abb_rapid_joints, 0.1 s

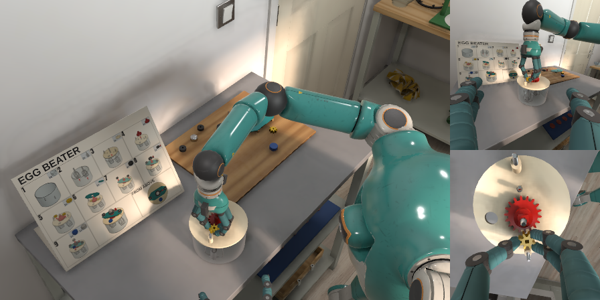R joints 111 38 -76 80 -79 91 85, 517 -21 130, -3 3 -100, -94 34 4, 15, tips 0 -15 145, 12 15 146, -12 17 146. L joints 24 41 18 117 -69 66 -135, 453 196 197, 36 -93 -7, -93 -37 0, 126, tips 0 75 145, 12 -74 147, -12 -74 147. Torso joints 447. Base. Camera 457 701 1170, 3 -69 -72, -100 -4 0
T_ROB_R: MoveAbsJ [110.9,38.3,-75.8,79.9,-79.1,90.9,85.2], vmax, fine, tool0;
T_ROB_R: g_MoveTo 14.6;
T_ROB_R: Set_thumb [0.0,-15.4,144.8];
T_ROB_R: Set_index [11.5,15.4,146.1];
T_ROB_R: Set_middle [-11.5,17.2,145.8];
T_ROB_L: MoveAbsJ [24.5,41.0,17.8,117.0,-69.2,66.1,-135.1], vmax, fine, tool0;
T_ROB_L: g_MoveTo 126.1;
T_ROB_L: Set_thumb [0.0,75.1,145.4];
T_ROB_L: Set_index [11.5,-74.1,146.5];
T_ROB_L: Set_middle [-11.5,-74.1,146.5];
Set_torso [447.5];
Set_base [0.0,0.0,0.0];

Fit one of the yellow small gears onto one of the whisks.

T_ROB_R: MoveAbsJ [111.7,38.8,-77.5,80.2,-78.1,89.3,91.8], vmax, fine, tool0;
T_ROB_R: g_MoveTo 0.0;
T_ROB_R: Set_thumb [0.0,-7.1,141.6];
T_ROB_R: Set_index [11.5,9.4,144.1];
T_ROB_R: Set_middle [-11.5,10.0,143.6];
Set_base [0.0,-0.1,0.0];
